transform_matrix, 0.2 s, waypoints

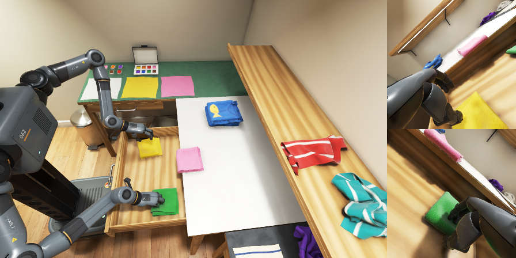R 551 -221 698, 8 1 -100, 100 -2 8, 38, tips 16 20 123, 26 74 125, 6 74 124, -13 40 67. L 518 127 801, 31 0 -95, -95 1 -31, 56, tips 17 -10 123, 27 -83 124, 6 -82 125, -13 -40 66. Base. Camera 656 -577 1721, 14 62 -77, 99 -15 5
right matrix: 0.016 0.997 0.076 0.551 1.000 -0.017 0.006 -0.221 0.007 0.076 -0.997 0.698; gripper: 0.038; thumb: 0.016 0.020 0.123; index: 0.026 0.074 0.125; middle: 0.006 0.074 0.124; ring: -0.013 0.040 0.067
left matrix: -0.012 -0.952 0.306 0.518 -1.000 0.014 0.002 0.127 -0.007 -0.306 -0.952 0.801; gripper: 0.056; thumb: 0.017 -0.010 0.123; index: 0.027 -0.083 0.124; middle: 0.006 -0.082 0.125; ring: -0.013 -0.040 0.066
base: 0.000 0.000 0.000

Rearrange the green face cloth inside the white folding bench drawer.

right matrix: 0.016 0.994 0.110 0.564 1.000 -0.017 0.006 -0.219 0.008 0.110 -0.994 0.697; index: 0.026 0.075 0.125; middle: 0.006 0.075 0.125; ring: -0.013 0.040 0.066
left matrix: -0.012 -0.952 0.306 0.519 -1.000 0.014 0.002 0.127 -0.007 -0.306 -0.952 0.801; thumb: 0.016 -0.011 0.123; index: 0.027 -0.084 0.124
